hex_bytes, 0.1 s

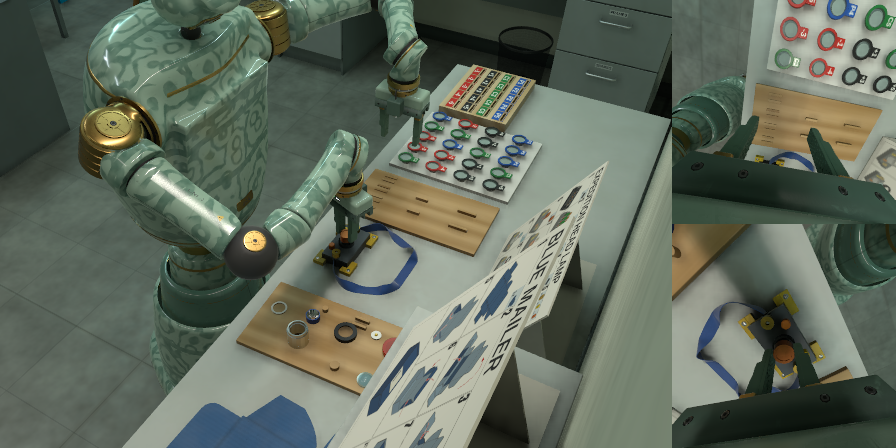R 7 991 1047, 0 100 0, -66 0 75, 27. L 131 897 1263, 0 100 0, 86 0 -50, 68. Base. Camera 1049, -1 68 73, 100 2 0

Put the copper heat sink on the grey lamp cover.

80F7FA815800800800D76800800800800800800623800800800
